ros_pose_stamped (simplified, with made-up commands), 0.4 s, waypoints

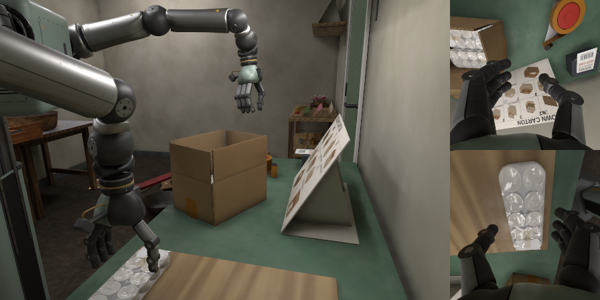R 325 -402 75, 0 0 -100, -87 48 0, 96, tips 0 -58 145, 23 57 147, 0 56 147, -23 57 147. L 730 101 295, 8 -10 -99, 83 56 1, 48, tips 0 34 145, 23 -32 147, 0 -32 147, -23 -32 146. Base. Camera 430 -936 427, 17 95 -26, 98 -19 -3
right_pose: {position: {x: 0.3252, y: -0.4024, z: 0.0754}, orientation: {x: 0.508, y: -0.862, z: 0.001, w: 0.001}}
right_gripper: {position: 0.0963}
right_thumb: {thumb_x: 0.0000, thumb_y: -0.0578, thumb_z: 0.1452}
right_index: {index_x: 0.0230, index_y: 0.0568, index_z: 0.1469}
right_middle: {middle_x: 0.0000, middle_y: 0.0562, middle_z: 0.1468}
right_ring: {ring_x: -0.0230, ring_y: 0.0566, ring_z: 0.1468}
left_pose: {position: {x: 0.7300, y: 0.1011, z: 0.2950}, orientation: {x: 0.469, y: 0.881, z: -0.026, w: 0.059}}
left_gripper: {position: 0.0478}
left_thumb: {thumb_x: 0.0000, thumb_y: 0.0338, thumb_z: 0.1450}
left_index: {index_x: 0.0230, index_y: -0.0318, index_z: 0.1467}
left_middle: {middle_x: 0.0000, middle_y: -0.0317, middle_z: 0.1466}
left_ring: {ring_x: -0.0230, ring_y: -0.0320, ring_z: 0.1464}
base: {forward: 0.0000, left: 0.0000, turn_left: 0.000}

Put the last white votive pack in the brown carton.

right_pose: {position: {x: 0.3266, y: -0.4019, z: 0.0318}, orientation: {x: 0.506, y: -0.862, z: 0.001, w: 0.000}}
right_gripper: {position: 0.0697}
right_thumb: {thumb_x: 0.0000, thumb_y: -0.0460, thumb_z: 0.1453}
right_index: {index_x: 0.0230, index_y: 0.0399, index_z: 0.1469}
right_middle: {middle_x: 0.0000, middle_y: 0.0397, middle_z: 0.1468}
right_ring: {ring_x: -0.0230, ring_y: 0.0394, ring_z: 0.1467}
left_pose: {position: {x: 0.7310, y: 0.1015, z: 0.2941}, orientation: {x: 0.469, y: 0.881, z: -0.027, w: 0.059}}
left_gripper: {position: 0.0481}
left_thumb: {thumb_x: 0.0000, thumb_y: 0.0342, thumb_z: 0.1451}
left_index: {index_x: 0.0230, index_y: -0.0320, index_z: 0.1467}
left_middle: {middle_x: 0.0000, middle_y: -0.0318, middle_z: 0.1470}
left_ring: {ring_x: -0.0230, ring_y: -0.0322, ring_z: 0.1465}
